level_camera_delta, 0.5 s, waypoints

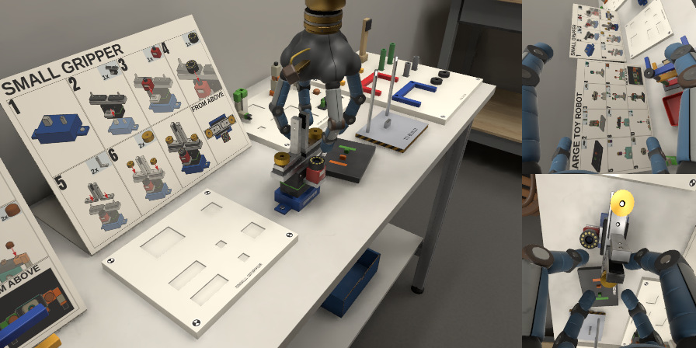R 94 410 719, 0 100 0, -26 0 97, 74, tips 0 -53 179, 42 0 179, 0 41 179, -44 0 180. L -342 201 161, 9 50 86, 96 19 -21, 195, tips 0 110 179, 110 0 179, 0 -110 179, -110 0 179. Camera 1387, -1 58 81, 100 1 0

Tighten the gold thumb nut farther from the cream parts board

R500500500500489500464t500520500i484500499m500484499r517500499 L500500500500500500500
